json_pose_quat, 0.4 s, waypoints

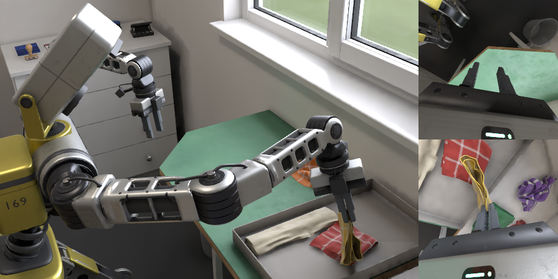R 588 -422 163, 16 -31 -94, 79 -53 31, 4. L 362 222 132, 7 -12 -99, 82 57 -1, 41. Base. Camera -32 -1078 875, 35 79 -50, 90 -43 -5
{"right": {"position": [0.588, -0.422, 0.163], "rotation": [0.179, 0.876, 0.448, -0.001], "gripper": 0.004}, "left": {"position": [0.362, 0.222, 0.132], "rotation": [0.059, 0.464, 0.883, -0.037], "gripper": 0.041}, "base": [0.000, 0.000, 0.000]}

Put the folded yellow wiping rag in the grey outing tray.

{"right": {"position": [0.504, -0.382, 0.114], "rotation": [0.251, 0.858, 0.447, 0.040], "gripper": 0.003}, "left": {"position": [0.363, 0.222, 0.132]}}
